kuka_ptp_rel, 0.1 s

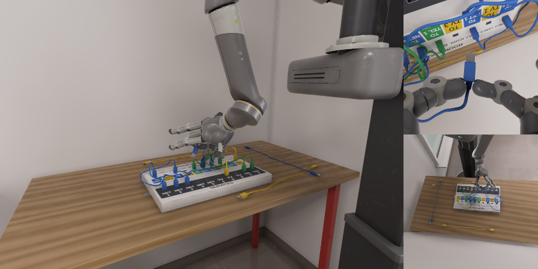R joints -77 61 -11 135 45 -76 -19, 371 395 166, 66 49 -57, -28 87 41, 7, tips 0 -18 158, 30 94 176, 0 12 161, -30 103 173. Torso joints 970. Base. Camera -437 465 404, 97 -11 -23, -11 -99 -1

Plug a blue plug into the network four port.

PTP_REL {A1 -1.10, A2 2.81, A3 0.77, A4 -1.09, A5 2.20, A6 -0.90, A7 -0.57}
GRIP(0.0)
